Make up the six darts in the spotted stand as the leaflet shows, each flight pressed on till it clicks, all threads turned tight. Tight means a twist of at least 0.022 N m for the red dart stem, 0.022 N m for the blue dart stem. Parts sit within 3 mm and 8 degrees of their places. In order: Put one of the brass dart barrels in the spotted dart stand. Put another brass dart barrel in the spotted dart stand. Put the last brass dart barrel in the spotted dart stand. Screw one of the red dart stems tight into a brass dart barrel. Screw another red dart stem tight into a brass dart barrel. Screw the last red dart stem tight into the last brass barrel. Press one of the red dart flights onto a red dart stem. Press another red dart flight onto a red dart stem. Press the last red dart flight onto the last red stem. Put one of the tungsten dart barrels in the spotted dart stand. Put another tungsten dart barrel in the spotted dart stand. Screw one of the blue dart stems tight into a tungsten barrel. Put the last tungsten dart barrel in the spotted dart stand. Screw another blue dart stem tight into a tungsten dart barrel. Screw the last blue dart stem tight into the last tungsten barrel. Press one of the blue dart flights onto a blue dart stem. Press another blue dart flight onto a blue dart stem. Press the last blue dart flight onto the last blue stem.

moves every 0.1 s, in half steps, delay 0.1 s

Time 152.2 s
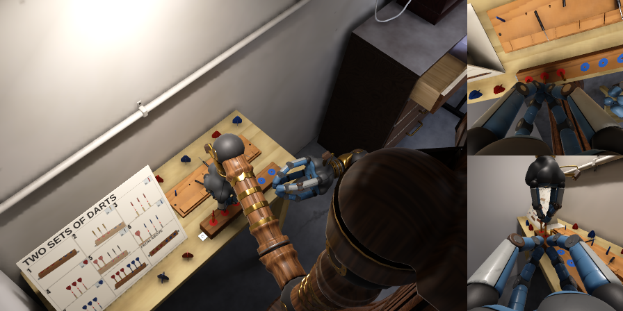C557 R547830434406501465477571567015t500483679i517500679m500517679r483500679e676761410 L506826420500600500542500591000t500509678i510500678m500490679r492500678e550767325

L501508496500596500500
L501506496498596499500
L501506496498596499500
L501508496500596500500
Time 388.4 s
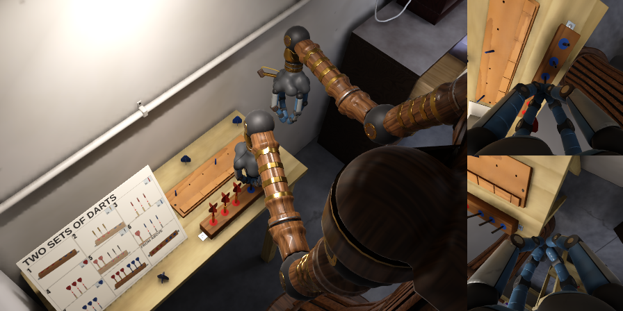C557 R558830504500592461592515535014t500484679i516500679m500517679r484500679e611755441 L526828441500600500591500542000t500507679i510499679m500489679r491499678e550765339

L501506496500582500500t498490494
L501506496498594499500t498490494
L499506497500594500500t498490494
L499504497500584500500t498490494
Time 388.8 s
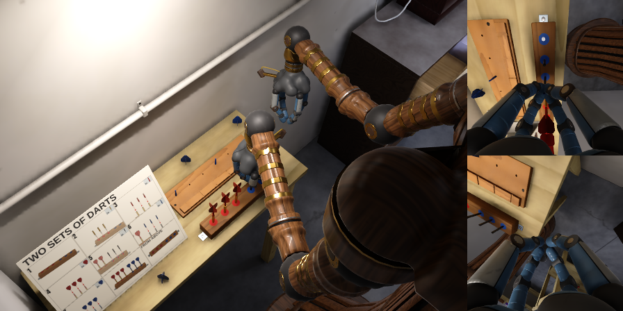C557 R558830504500592461592515535014t500484679i516500679m500517679r484500679e611755441 L526828441500600500598500479000t500507679i510499679m499489679r491499678e549765339

L499498494500548500500t498490494m502518489
L501494496500504500500t498490494
L501494496500456500500t498490494i487500492m502517489r511499493
L501496496500422500500t498493496i491500495m502514492r508499496
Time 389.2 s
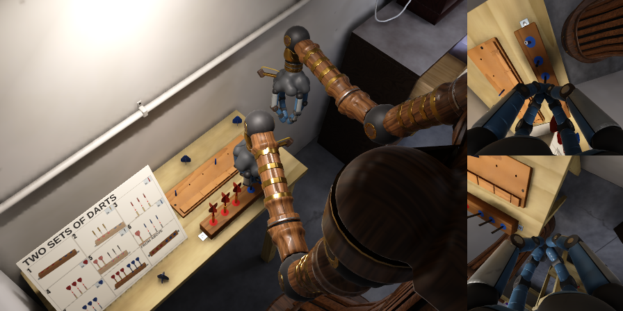C557 R558830504500592461592515535014t500484679i516500679m500517679r484500679e611755441 L526827440500600500596500474000t500507679i510499679m500489679r491499678e549765338

L502498497500408500500t498491495i489500494m502516491r510499495
L499498497500406500500t498490494i487500493m501518489r511499494
L499500497500420500500t498489494i486500492m501519488r512499493
L499506497500456500500t498489494
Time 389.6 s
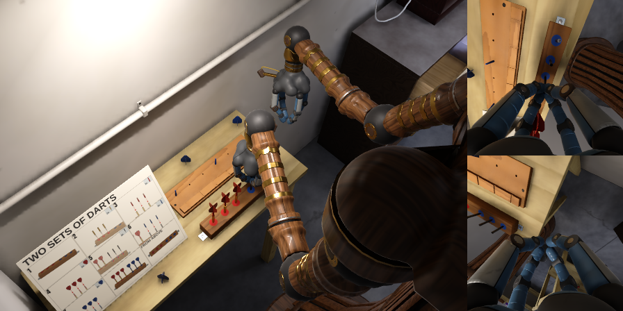C557 R558830504500592461592515535014t500484679i516500679m500517679r484500679e611755441 L526827440500600500592500539000t500507679i510499680m500489679r491499678e550765339

L499510497500498500500t498489494
L501508496500546500500t498490493m501518489
L501506496500580500500t498490493
L501506496500594500500t498490494
